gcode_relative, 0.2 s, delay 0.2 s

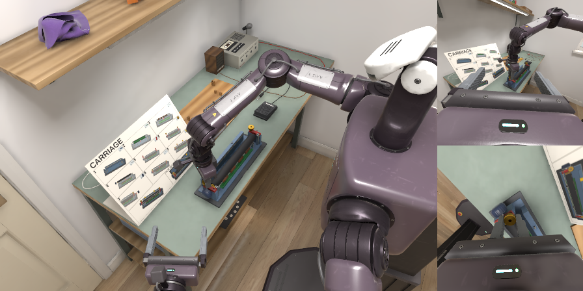R 534 -27 98, -1 0 -100, 77 -64 -1, 24. L 442 277 334, 36 -93 -9, -93 -36 1, 110. Base. Camera 182 539 1032, 30 -59 -75, -92 -40 -5

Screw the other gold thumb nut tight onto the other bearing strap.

T1 G91 G1 X0.1 Y0.4 Z-0.1 A0.0 B-0.2 C-23.6 S0.0
